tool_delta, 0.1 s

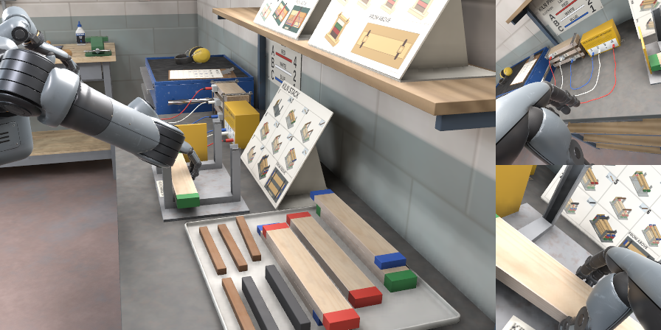R -201 575 1437, -1 100 1, 97 1 26, 51, tips 17 13 124, 27 81 125, 6 81 125, -16 81 121. L -586 348 1636, 0 100 0, -67 0 -74, 96, tips 17 13 122, 29 -106 123, 6 -107 125, -18 -107 121. Camera 625, 0 36 93, 100 0 0

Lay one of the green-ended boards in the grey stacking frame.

R500500499500500500486t501512498i500493500m500496500r500498500 L500500500
